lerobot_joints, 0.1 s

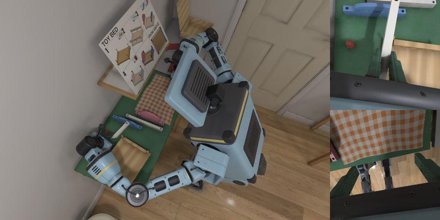R joints 152 44 -84 121 118 -100 81, 398 -169 966, 0 0 -100, 0 -100 0, 110. L joints 123 52 -72 74 121 -96 -75, 580 290 896, -13 -60 -79, -98 22 0, 15. Torso joints 256. Base. Camera 206 596 1965, 15 -48 -86, -91 -40 6
{"right_j1.pos": 151.7, "right_j2.pos": 43.8, "right_j3.pos": -84.2, "right_j4.pos": 121.0, "right_j5.pos": 118.3, "right_j6.pos": -99.9, "right_j7.pos": 80.7, "right_grip.pos": 100, "left_j1.pos": 122.9, "left_j2.pos": 51.7, "left_j3.pos": -72.0, "left_j4.pos": 73.8, "left_j5.pos": 121.4, "left_j6.pos": -95.9, "left_j7.pos": -74.7, "left_grip.pos": 14, "t1.pos": 255.9, "forward.pos": 0.0, "left.pos": 0.0, "turn_left.pos": 0.0}

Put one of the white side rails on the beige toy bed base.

{"right_j1.pos": 151.7, "right_j2.pos": 43.8, "right_j3.pos": -84.2, "right_j4.pos": 121.0, "right_j5.pos": 118.3, "right_j6.pos": -99.9, "right_j7.pos": 80.7, "right_grip.pos": 100, "left_j1.pos": 123.2, "left_j2.pos": 52.7, "left_j3.pos": -71.2, "left_j4.pos": 69.9, "left_j5.pos": 120.8, "left_j6.pos": -98.2, "left_j7.pos": -76.8, "left_grip.pos": 0, "t1.pos": 255.9, "forward.pos": -0.1, "left.pos": 0.0, "turn_left.pos": 0.0}
